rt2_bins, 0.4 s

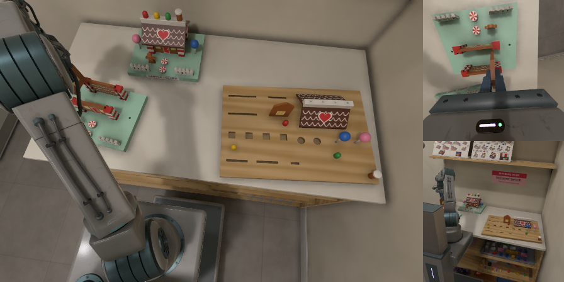R 533 383 198, 0 0 -100, 16 99 0, 7. Base. Camera 144 -149 797, 34 5 -94, 13 -99 0

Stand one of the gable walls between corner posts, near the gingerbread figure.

0 127 136 119 127 128 132 255 128 128 128
